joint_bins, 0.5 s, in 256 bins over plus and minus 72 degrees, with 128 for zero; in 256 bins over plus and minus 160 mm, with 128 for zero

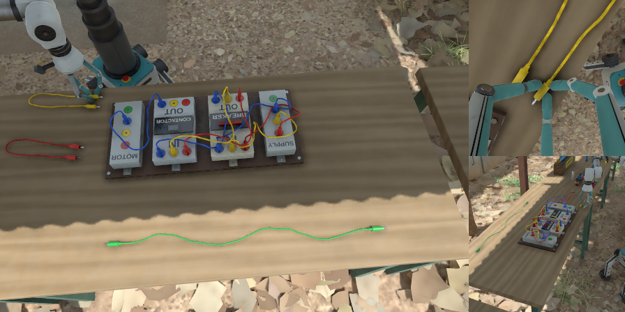R joints 119 75 -123 137 86 -79 -71, 434 -317 12, 1 0 -100, -67 75 -1, 13, tips 0 -15 200, 10 6 200, -10 6 200. Torso joints 274. Base. Camera 1236 -495 876, -30 32 -90, 76 65 -2

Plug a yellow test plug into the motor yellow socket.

128 128 128 128 128 128 128 0 128 140 123 114 118 122 140 119 123 128 128 128 128
